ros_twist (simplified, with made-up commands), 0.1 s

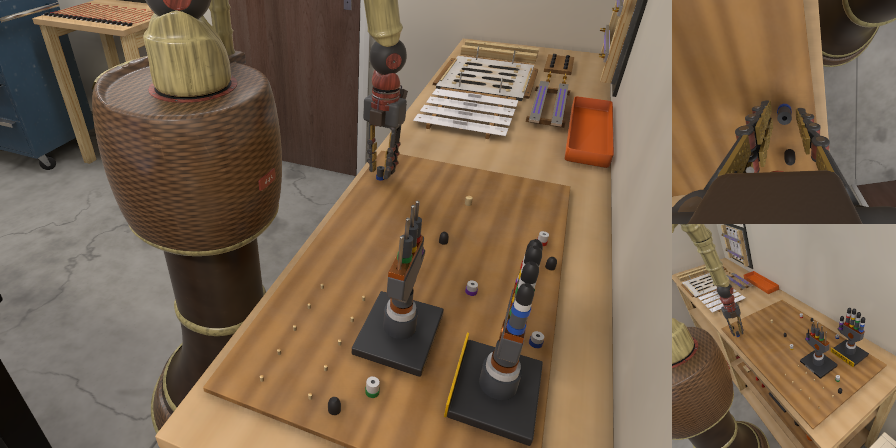R 360 275 49, 0 -1 -100, -100 8 0, 34. Base. Camera 783 -794 693, -37 72 -58, 89 46 0

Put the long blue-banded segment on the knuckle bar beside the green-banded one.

twist: {linear: {x: 0.002, y: -0.007, z: -0.002}, angular: {x: 0.00, y: 0.00, z: 0.00}}
gripper: {position: 0.034}
cmd_vel: {linear: {x: 0.000, y: 0.000}, angular: {z: 0.00}}
